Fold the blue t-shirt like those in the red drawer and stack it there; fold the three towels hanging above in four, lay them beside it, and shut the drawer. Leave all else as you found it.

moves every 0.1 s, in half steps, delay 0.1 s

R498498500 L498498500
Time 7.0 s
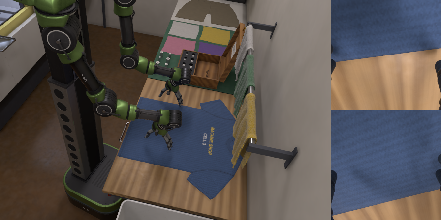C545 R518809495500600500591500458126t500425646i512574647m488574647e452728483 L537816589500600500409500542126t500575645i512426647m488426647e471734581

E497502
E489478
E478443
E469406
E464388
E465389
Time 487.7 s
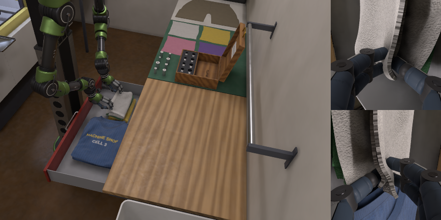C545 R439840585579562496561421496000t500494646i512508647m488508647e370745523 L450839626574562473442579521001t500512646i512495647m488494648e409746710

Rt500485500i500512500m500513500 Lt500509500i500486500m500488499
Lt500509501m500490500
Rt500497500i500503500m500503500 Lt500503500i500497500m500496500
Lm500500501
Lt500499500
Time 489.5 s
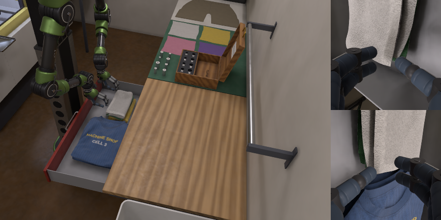C545 R428834586567574495574433495023t500479645i512519646m488519646e371743519 L440834629563574478430567524023t500520645i512480646m488481647e411744714

R492444493500500498500 L495444507500496498500
R496442489499500496500 L501444512499496496500
R499444484499500494500 L503444514499496494500
R500446480498500492500 L508444517498494492500
R502448479 L510448518498496492500
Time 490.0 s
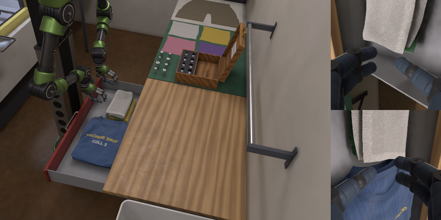C545 R426823585568573495573432495023t500479645i512519646m488519646e372740512 L439823631565573479430568522023t500520645i512480646m488481647e414740719

R503452477499500494500 L514452519499496494500
R506460478501502494500 L514460519499496494500
R506468480 L514468515
R505478487499500496500 L508478510
hold
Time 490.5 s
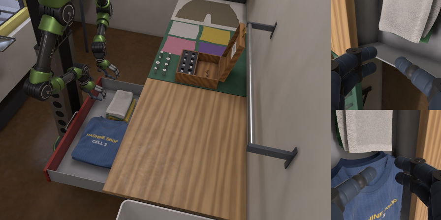C545 R427814580571570494570429495023t500479645i512519646m488519646e369735507 L442814635569570480433571520023t500520645i512480646m488481647e414737724

hold
hold
hold
B497500500
B488500501
B474500501
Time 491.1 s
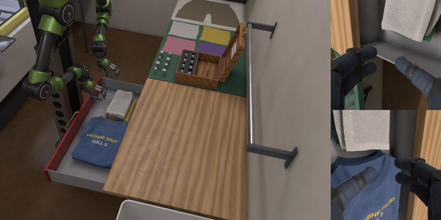C545 R427813579571570494570428495023t500479645i512519646m488519646e368735507 L442812635569570480433572519023t500520645i512480646m488481647e413736725

B461500502
B451500502
B444499502
B440499502
B440500503
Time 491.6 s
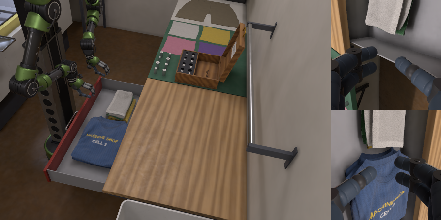C545 R406812584572570495569428496023t500479645i512519646m488519646e348735510 L420812640569570481433572519023t500520645i512480646m488481647e392736730

B444500503
B451500502
B460500501
B471500501
B485499501
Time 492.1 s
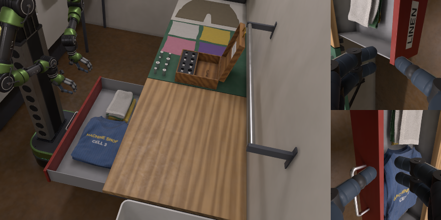C545 R379812590572569495569428496023t500479645i512519646m488519646e320735517 L393812646570569481433572518023t500520645i512480646m488481647e361736736

hold
hold
hold
hold
hold
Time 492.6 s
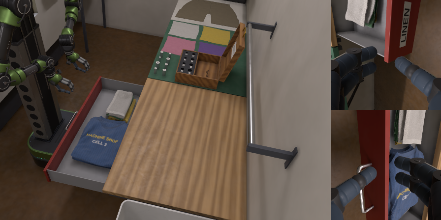C545 R375813591571570495570428496023t500479645i512519646m488519646e316735517 L389813647569570482433572518023t500520645i512480646m488481647e357736736

hold
hold
hold
hold
R502516500500502498500t500504500i500496500m500496500
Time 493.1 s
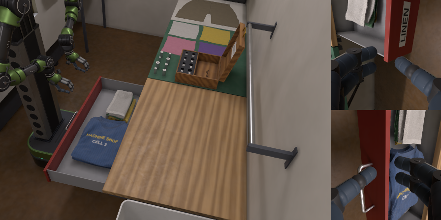C545 R374812591572570495569428496023t500479645i512519646m488519646e316735517 L388812647569570482433572518023t500520645i512480646m488481647e358736736

R500532502501504494500t500505500i500495500
R501546504500504492500m500496500
R503554504500504490500t500505500i500495500m500496500
R505562503500506490500t500505500i500495500m500496500
R507572505500508488500i500495500m500496500
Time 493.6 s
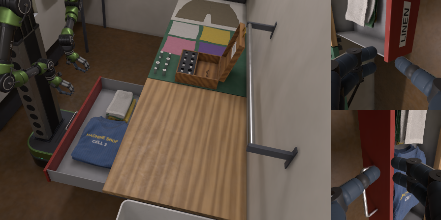C545 R375819591574567494566425495014t500484645i512515647m488515646e321737518 L388812647569570482433572518023t500520645i512480646m488481647e358736736

R509580504500508488500t500505500i500495500m500495500
R511586506499508486500t500505500i500495500m500495500
R515582503499508486500t500505500i500495500m500495500
R517576503499508486500t500505500i500495500m500495500
R522566500498508488500m500495500
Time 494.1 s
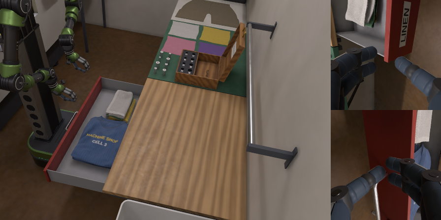C545 R377833592579560489559420492001t500491645i512508647m488509646e329743525 L388812647569570482433572518023t500520645i512480646m488481647e358736736

R526556499498508488500t500506497i500495498m500496498
R532544496498508490500t500514493i500488495m500489495
R534534495498508490500t500521488i500482491m500484492
R533524493498506492500t500516492i500487494m500488495
R532514496499502494500t500508496i500493496m500494497
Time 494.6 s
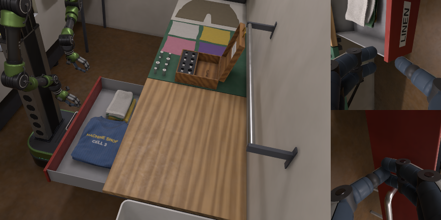C545 R384847591584552483551414490000t500498644i512502646m488503645e329748535 L388812647569570482433572518023t500520645i512480646m488481647e358736736

R529508492499500496500t500500499i500499500m500499500
R527504495499500496500t500498500i500501500m500501500
R525502493
R521500494
R521500494499500496500t500501500i500499500
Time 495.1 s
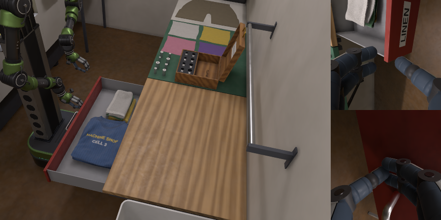C545 R390849590585549482547413490000t500496644i512504646m488504646e324749540 L388812647569570482433572518023t500520645i512480646m488481647e358736736

R524500495
R527500495
R535500493
R545500491m500501501
R553500489
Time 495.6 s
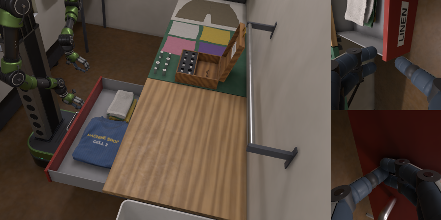C545 R394849589586547482546412490000t500495644i512502645m488503645e320749544 L388812647569570482433572518023t500520645i512480646m488481647e358736736

R559500488
R563500488i500502501
R567500487
R569500486t500501500
R574500483t500501499
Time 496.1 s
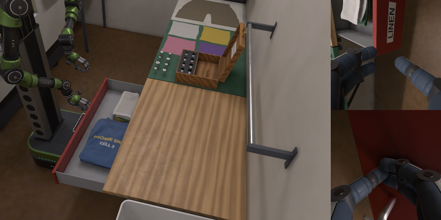C545 R405849587586547482546412490000t500495645i512501645m488503645e316751552 L388812647569570482433572518023t500520645i512480646m488481647e358736736

R578500482500500498500
R582500482t500501499i500503501
R584500481m500502501
R586500481
R588500481
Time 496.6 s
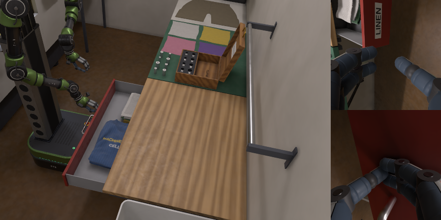C545 R419849584587547482546412491000t500494644i512501645m488502645e320753562 L388812647569570482433572518023t500520645i512480646m488481647e358736736

R588500481
R588498482
R586498483t500501499
R586498483
R584498481
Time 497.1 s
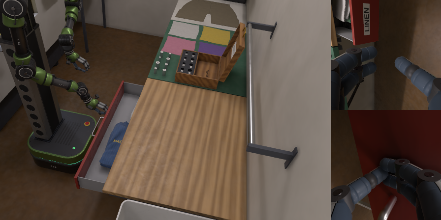C545 R436849580587547482546412491000t500494644i512501645m488502645e330755569 L388812647569570482433572518023t500520645i512480646m488481647e358736736

R582498482500502498500t500501500
R578498482i500504501
R575498485t500501500
R571498486
R565498487502500498500i500504502
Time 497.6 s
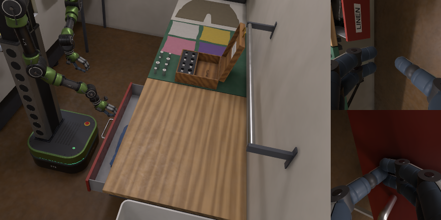C545 R451849577587546481545411491000t500494644i512501644m488502644e343755573 L388812647569570482433572518023t500520645i512480646m488481647e358736736

R561496488
R559496488
R555496489
R553496489
R547496491500500500500
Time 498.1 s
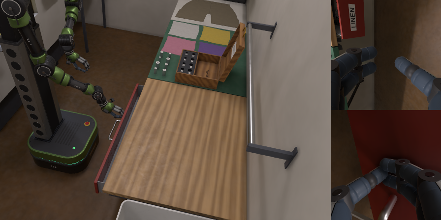C545 R462849575587545481544411491000t500494644i512501644m488502644e355754574 L388812647569570482433572518023t500520645i512480646m488481647e358736736

R541496492
R533496491
R526496495
Rt500500499
hold
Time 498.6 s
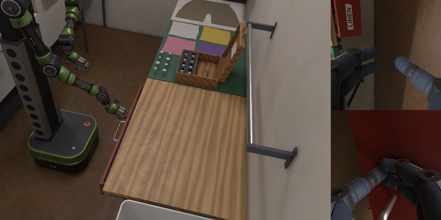C545 R468849573587546481545411491000t500494644i512501644m488502644e362752574 L388812647569570482433572518023t500520645i512480646m488481647e358736736

hold
Rt500501500m500503501
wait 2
R508498498
R512498498
R516498497
R518496496
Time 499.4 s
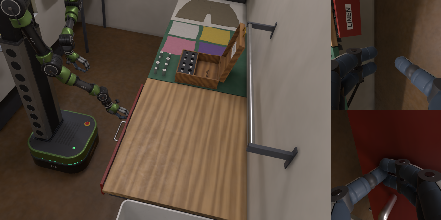C545 R469849573587546481545411491000t500493644i512501644m488502644e364752574 L388812647569570482433572518023t500520645i512480646m488481647e358736736

R520496496
R520496496
R520496496
R518496496
R518496496
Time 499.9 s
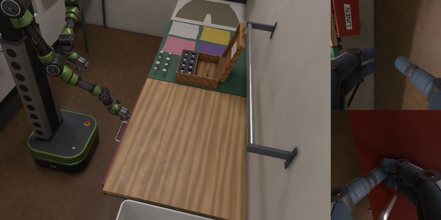C545 R472849573587546482545411491000t500493644i512501644m488502644e367751575 L388812647569570482433572518023t500520645i512480646m488481647e358736736

R520498496
R520498496
R520496496
R518496496
R518496496
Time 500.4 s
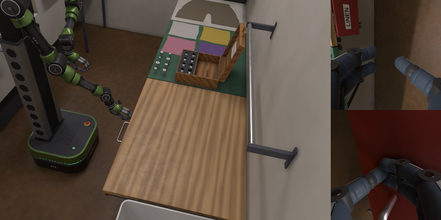C545 R474849572587546482545411491000t500493644i512501644m488502644e370750575 L388812647569570482433572518023t500520645i512480646m488481647e358736736

R518496496
R520496496
R520496496
R520496496
R518496496
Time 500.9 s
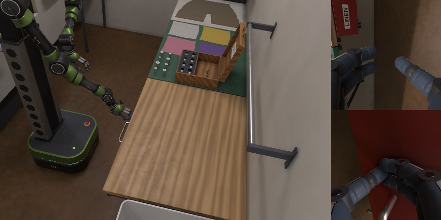C545 R477849572587546482545411491000t500493644i512501644m488502644e374748575 L388812647569570482433572518023t500520645i512480646m488481647e358736736

R518496496
R516496497
R518496496
R520496496i500505502
R500500500
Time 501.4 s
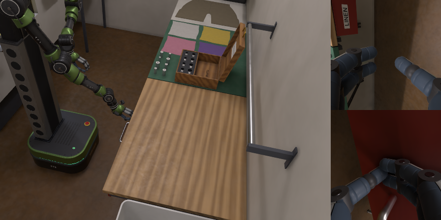C545 R478849571587546481545411491000t500493644i512501644m488501644e377747575 L388812647569570482433572518023t500520645i512480646m488481647e358736736

R498498500t500500499
Rm500503502
hold
Ri500504502
Rt500501500
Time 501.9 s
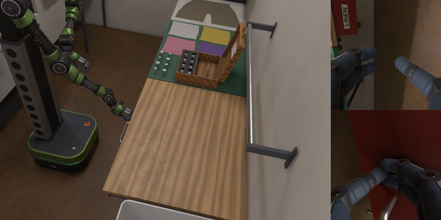C545 R478849571587546481545411491000t500493643i512502644m488502644e376747575 L389812647569570482433572518023t500520645i512480646m488481647e358736736

R498496500t500499502i500506503m500504502 Lt500506500i500494500m500494499
R487496505t500479508i500523508m500524508 Lt500515500i500486500m500485499
R473496507t500447507i500555508m500544508 Lt500522500i500478500m500478500
R455492511502500500500t500442502i500561504m500566501 Lt500526500i500474500m500473500
R447486512502500500500t500449495i500558499m500562496 Lt500527500i500472500m500472500
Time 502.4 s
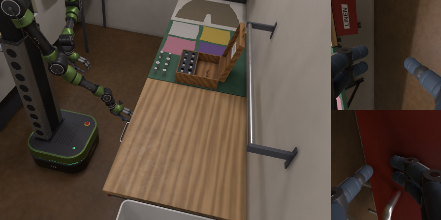C545 R474850572586547481546412491043t500462652i512521652m488522651e372749575 L389812647569570482433572518055t500537646i512465647m488465647e358736736

R440478516502502500500t500472493i500552491m500553489 Lt500525500i500473500m500473500
R432478518503502504500i500545483m500540485 Lt500523501i500478501m500478501
R418478516501500506500t500497498i500519491m500518492
R415472513502500508500i500500499m500499500 Lt500510499i500489499m500490499
R414466511502500508500i500490505m500489506 Lt500505499i500494499
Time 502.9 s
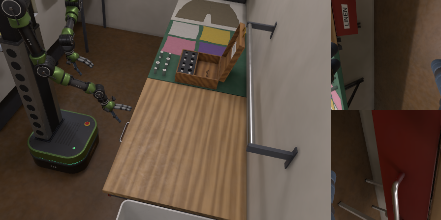C545 R462846575586548481547412489126t500424646i512586642m488587641e353754574 L389812647569570482433572518121t500570647i512432648m488432648e358736736

R418460508502500508500i500491504m500489505 Lm500496499
R420458506502500508500t500501500i500494502m500493503
R422458507502500508500
R422458507502500508500
R422458507502498508500
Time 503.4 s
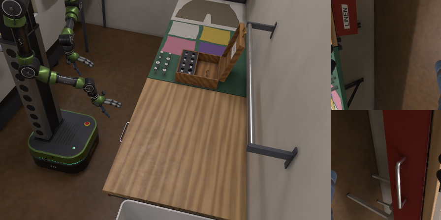C545 R443838577582554482553416488126t500425645i512574647m488575646e333755571 L388812647569570482433572518126t500575646i512426647m488426646e358736736

R422458507502498508500
R422458507501496506500
R422460507501496506500
R422460507502496508500
R422460509502496508500
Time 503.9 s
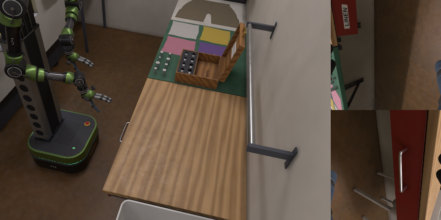C545 R429830579580558484557419489126t500425645i512574646m488574646e316753566 L388812647569570482433572518126t500575646i512426647m488426646e358736736

R424458509502496508500
R424458509502496508500
R424456507502498508500
R424458507502496508500
R424458507502496508500
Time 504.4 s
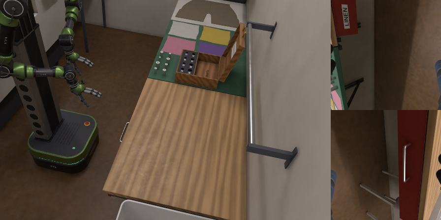C545 R413822581576563487562423489126t500425645i512574646m488574646e303748560 L388812647569570482433572518126t500575646i512426647m488426646e358736736

R430460508501496506500
R438464506501498506500
R448470506501498506500
R462476503
R476486503
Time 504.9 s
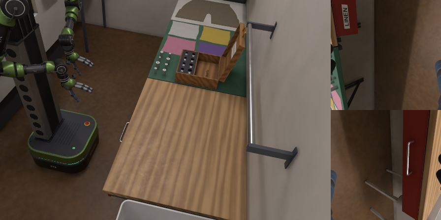C545 R397813582573568489567426490126t500425645i512574646m488574646e294742550 L388812647569570482433572518126t500575646i512426647m488426646e358736736

hold
hold
hold
hold
hold
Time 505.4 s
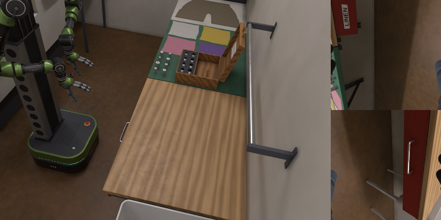C545 R395812583573568489567427490126t500425645i512574646m488574646e293740547 L388812647569570482433572518126t500575646i512426647m488426646e358736736

hold
hold
hold
hold
hold
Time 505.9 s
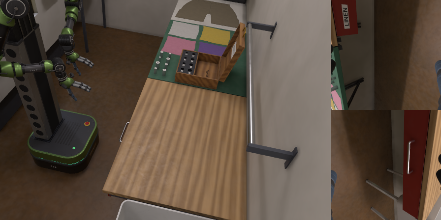C545 R395812583573568489567427490126t500425645i512574646m488574646e293740547 L388812647569570482433572518126t500575646i512426647m488426646e358736736

done
